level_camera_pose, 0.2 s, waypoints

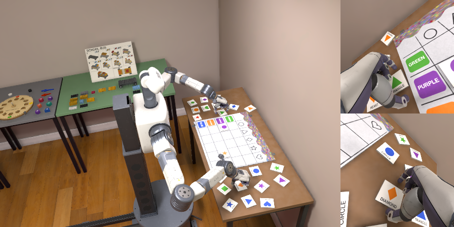R 239 1450 1115, -1 100 0, 97 1 24, 46, tips 15 5 122, 15 89 123, 6 43 74, -10 40 66, -21 39 60. L 211 1429 1747, -4 100 -1, -97 -4 -24, 46, tips 15 -5 122, 15 -88 123, 6 -43 75, -10 -41 66, -21 -39 60. Base. Camera 1474, -7 63 78, 99 11 0
R560863529499600500597501524046t500500500i500500500m500500500r500500500l500500500 L553857687496600499403496476046t500500500i500500500m500500500r500500500l500500500 B500500500

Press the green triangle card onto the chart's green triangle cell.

Rm500500499r500500499l501500500 L555861694499600500404498474046m500500499
